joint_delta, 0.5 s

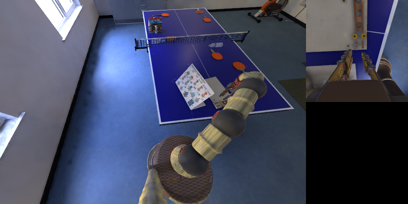R joints 46 55 20 50 0 55 30, 566 -564 158, -1 0 -100, -97 -24 1, 32. Torso joints 324. Base. Head -3 60. Camera 45 180 1039, 49 -2 -87, -5 -100 0

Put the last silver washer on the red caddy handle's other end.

R500591505452500446501500
